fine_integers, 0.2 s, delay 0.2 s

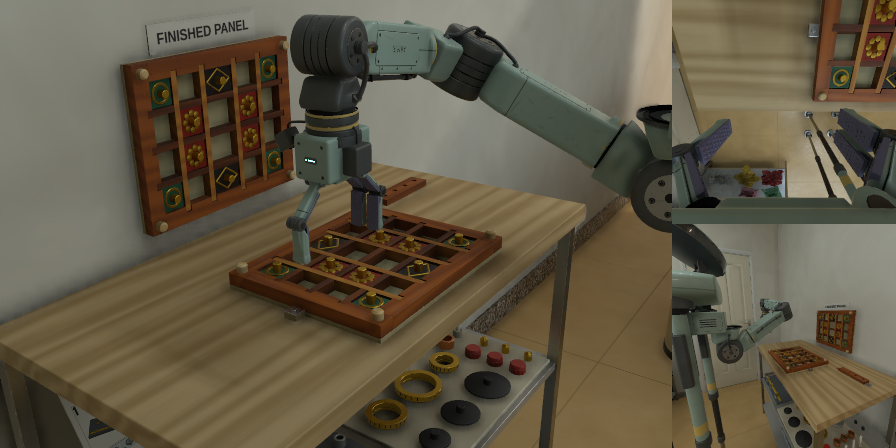R 524 425 181, 0 -1 -100, -1 -100 1, 120. Base. Camera 7 1084 548, 57 -73 -38, -79 -61 -3
52411,42455,18064,31361,-131,39,12000,0,0,0

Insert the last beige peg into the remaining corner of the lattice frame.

done
